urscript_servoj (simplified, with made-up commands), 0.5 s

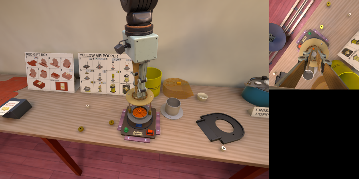R joints -34 29 108 0 43 -86, 618 399 208, 0 0 -100, 87 50 0, 21. Torso joints 52. Base. Camera 202 349 545, 77 13 -62, 14 -99 -3
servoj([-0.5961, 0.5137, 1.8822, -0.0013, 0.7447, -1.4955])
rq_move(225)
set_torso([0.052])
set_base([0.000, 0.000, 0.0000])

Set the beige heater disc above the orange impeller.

servoj([-0.5960, 0.5307, 1.8934, -0.0012, 0.7169, -1.5043])
rq_move(255)
